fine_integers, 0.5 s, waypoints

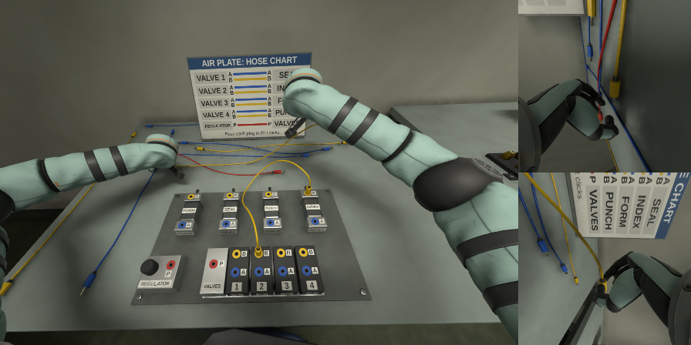R 682 -111 142, 14 -70 -70, 98 20 0, 3, tips 15 27 90, 15 49 92, 6 38 53. L 579 456 13, -13 71 -70, -98 -17 0, 13, tips 14 -21 90, 14 -57 92, 5 -36 62. Base. Head 9 33. Camera 201 15 421, 68 12 -72, 14 -99 -3
68154,-11111,14240,15414,18976,-6531,319,1504,2737,9041,1515,4854,9225,554,3779,5285,57949,45591,1255,-19197,16117,8137,1263,1385,-2139,9016,1419,-5712,9160,548,-3614,6247,0,0,0,1485,5812

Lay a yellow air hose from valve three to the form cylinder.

68144,-11108,14204,15480,18879,-6578,93,1505,3391,8729,1611,4202,8799,555,3653,5379,58397,42809,3308,-19288,16196,8054,1288,1461,-2193,9031,1373,-5721,9160,549,-3615,6258,11,-3,-1,1488,5811
